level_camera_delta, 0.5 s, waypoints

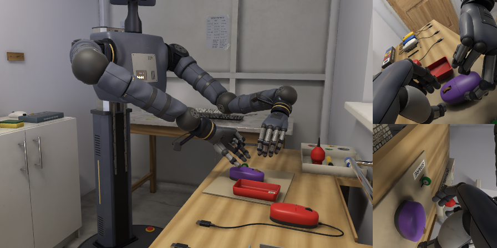R 176 293 982, 70 64 -32, 41 0 91, 77, tips 15 1 124, 24 93 125, 6 93 125, -10 40 66, -22 39 60. L 245 264 987, -21 97 -13, 40 21 89, 26, tips 15 -26 124, 21 -67 126, 4 -67 125, -12 -68 122, -27 -70 109. Base. Camera 358, 0 18 98, 100 -1 0

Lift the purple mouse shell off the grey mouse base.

R515534485500502500493t500503500i500497501m501497500r500500500l501500500 L485530483500503500501t500500500i500500500m500501500r500500500l500500500 B500500500
